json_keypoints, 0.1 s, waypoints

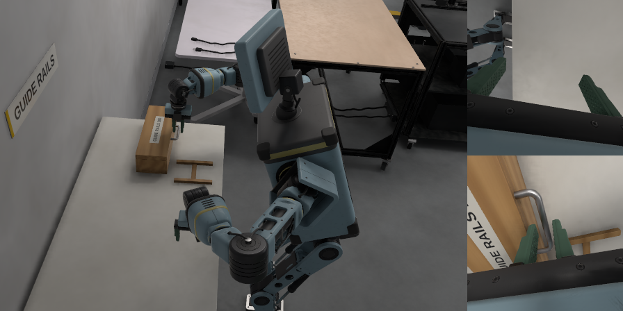R 498 -376 106, 0 1 -100, -100 -2 0, 23. L 354 263 139, -1 -12 -99, 100 -2 -1, 110. Base. Camera 291 1263 1331, -2 -77 -63, -100 -4 8
{"right": {"points": [498.0, -376.7, 226.3, 519.4, -375.5, 106.3, 476.7, -376.4, 106.3]}, "left": {"points": [355.4, 277.0, 258.6, 419.2, 261.9, 139.0, 289.5, 263.9, 139.9]}, "base": [0.0, 0.0, 0.000]}

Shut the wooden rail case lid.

{"right": {"points": [497.5, -377.1, 256.3, 519.4, -375.5, 136.4, 476.7, -376.4, 136.2]}, "left": {"points": [355.1, 277.4, 258.3, 418.8, 262.2, 138.7, 289.2, 264.2, 139.6]}, "base": [-0.1, -0.3, 0.001]}
